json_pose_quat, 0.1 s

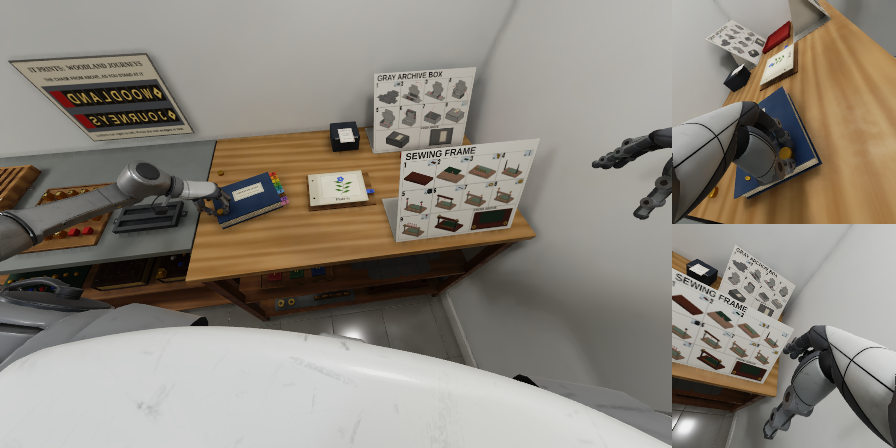R 488 -464 1254, 0 0 -100, 100 0 0, 104, tips 9 -10 133, 25 112 135, 7 113 135, -11 113 131. L 507 484 933, 0 1 -100, -65 76 0, 13, tips 16 -36 133, 26 -65 135, 6 -66 134, -11 -46 60. Base. Head 9 57. Camera 122 12 1565, 53 9 -84, 16 -99 0
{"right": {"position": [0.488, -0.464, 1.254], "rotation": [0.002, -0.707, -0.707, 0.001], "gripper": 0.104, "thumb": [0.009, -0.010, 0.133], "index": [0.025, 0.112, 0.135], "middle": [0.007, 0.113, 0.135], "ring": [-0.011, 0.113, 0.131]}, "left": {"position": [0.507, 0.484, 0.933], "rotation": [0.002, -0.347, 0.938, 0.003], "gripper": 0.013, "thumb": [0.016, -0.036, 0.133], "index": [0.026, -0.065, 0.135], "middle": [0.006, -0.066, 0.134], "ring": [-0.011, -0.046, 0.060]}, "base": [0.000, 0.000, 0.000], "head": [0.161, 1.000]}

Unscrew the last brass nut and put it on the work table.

{"right": {"position": [0.488, -0.465, 1.254]}, "left": {"position": [0.507, 0.484, 0.936], "rotation": [0.001, -0.335, 0.942, -0.001], "gripper": 0.000, "thumb": [0.016, -0.035, 0.133], "index": [0.026, -0.066, 0.135], "middle": [0.006, -0.067, 0.134], "ring": [-0.011, -0.045, 0.060]}}
